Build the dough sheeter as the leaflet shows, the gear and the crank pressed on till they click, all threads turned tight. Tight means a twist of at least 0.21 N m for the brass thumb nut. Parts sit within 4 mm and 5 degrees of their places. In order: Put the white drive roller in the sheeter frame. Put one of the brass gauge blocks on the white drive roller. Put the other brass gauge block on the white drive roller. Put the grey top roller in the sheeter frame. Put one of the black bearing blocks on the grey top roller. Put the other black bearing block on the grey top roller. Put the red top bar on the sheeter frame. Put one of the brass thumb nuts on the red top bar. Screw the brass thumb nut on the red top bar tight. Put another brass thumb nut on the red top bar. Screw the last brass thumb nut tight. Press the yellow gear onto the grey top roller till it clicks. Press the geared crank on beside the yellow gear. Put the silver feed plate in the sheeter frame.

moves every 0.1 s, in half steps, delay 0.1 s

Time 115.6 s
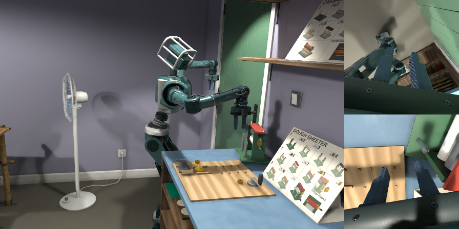C513 R599607638501600501589499545042e528570617 L587577836500600500583500444026e525533875

R411532469501460502500
R411532469500460500500
R409532470500460500500
R408532469501460502500
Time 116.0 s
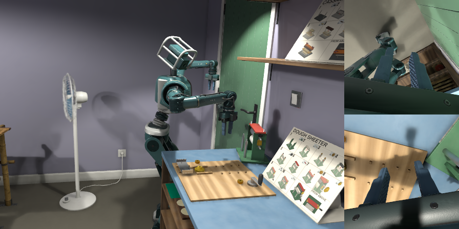C513 R580614632501600501573499569042e506567615 L588577836500600500583500444026e525533875

R410532468499460503500
R410532468498460501500e405482519
R409532470500460500500e405484526
R409530470500460500500e406484532
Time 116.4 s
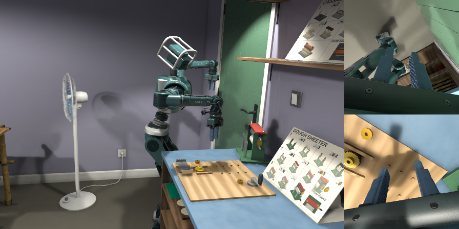C513 R561621625501600501550499587042e486563619 L588577836500600500583500444026e525533875

R411536469500460500500e414480537
R419548471500462500500e432484535
R438554478501472502500e454490525
R467550490501486502500e480498510
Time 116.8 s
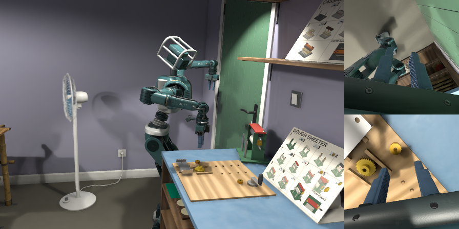C513 R544631620501600501526499597042e471560626 L587577836500600500583500444026e525533875

R491536497
R500516500
hold
hold
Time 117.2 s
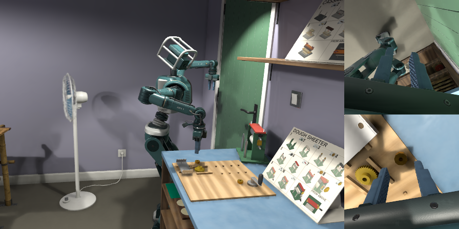C513 R543635619500600501525499597042e471560626 L587577836500600500583500444026e525533875

R502510499
R503524498
R502544496
R502556496
R502556496
